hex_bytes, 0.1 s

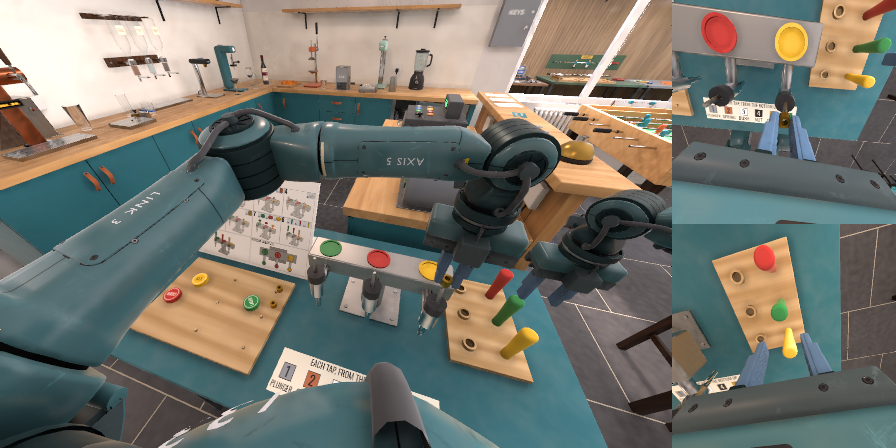R 412 404 254, 0 100 0, 96 0 -29, 46. L 185 306 227, 0 100 -1, 91 0 -41, 16. Base. Head 11 40. Camera 590, 0 64 77, 100 0 0

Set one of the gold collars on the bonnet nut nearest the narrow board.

800800800800800800960800800800800800800FFF800800800800800
